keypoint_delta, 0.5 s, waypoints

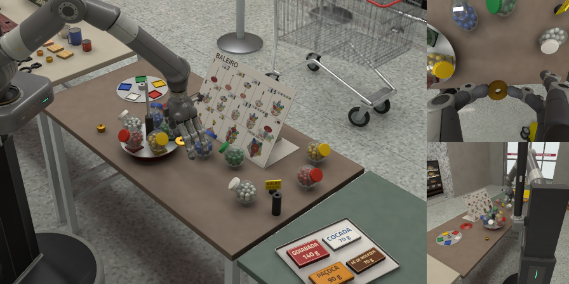R -120 1288 1834, 4 100 -4, 61 -6 -79, 33, tips 0 -29 158, 30 95 176, 0 27 160, -30 95 176. Base. Camera 1493, -1 58 82, 100 1 0

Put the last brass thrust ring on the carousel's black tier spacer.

R418392639506499491488501514t500507497i500500500m500488495r500500500 B500500500
